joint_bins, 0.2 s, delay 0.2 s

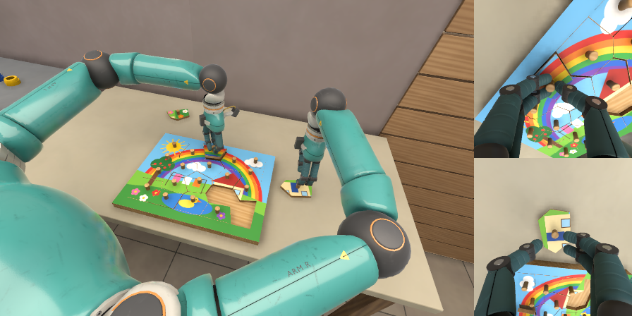R joints 116 66 -65 79 -87 100 9, 616 -253 826, 0 -1 -100, -86 -52 1, 31, tips 0 -24 145, 12 23 146, -12 24 146. L joints 130 45 -80 84 -79 91 -50, 557 27 816, 0 0 -100, -47 -88 1, 3, tips 0 11 145, 12 -10 146, -12 -9 147. Torso joints 274. Base. Camera 124 -325 1325, 61 37 -70, 57 -82 6

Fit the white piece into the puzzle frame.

123 128 127 130 126 123 129 46 128 132 128 128 125 128 128 125 128 127 128 127 130 126 127 129 1 128 128 128 128 128 128 128 128 128 128 128 128 128
